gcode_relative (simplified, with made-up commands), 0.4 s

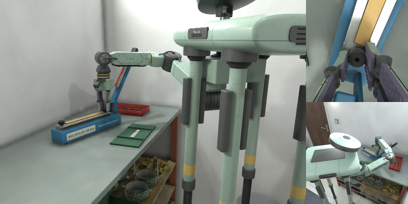R 555 399 102, 0 0 -100, 58 81 0, 24. Base. Camera -693 552 436, 92 -30 -24, -31 -95 1

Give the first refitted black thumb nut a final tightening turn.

G91 G1 X0.0 Y0.4 Z-0.1 A0.1 B0.1 C-47.4 S14.4
